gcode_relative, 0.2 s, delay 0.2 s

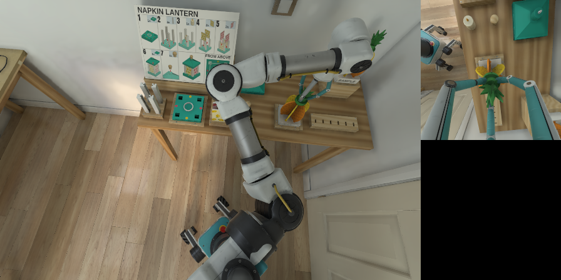R 287 -638 187, 0 1 -100, 9 -100 0, 25, tips 0 -17 199, 17 10 199, -17 10 199. Base. Camera 194 -45 893, 27 -24 -93, -66 -75 0

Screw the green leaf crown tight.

G91 G1 X-0.3 Y0.3 Z0.8 A0.1 B0.1 C-0.4 S10.4
M100 (thumb) 0.0 -0.2 0.4
M100 (index) 0.2 0.4 0.7
M100 (middle) 1.3 0.6 0.0
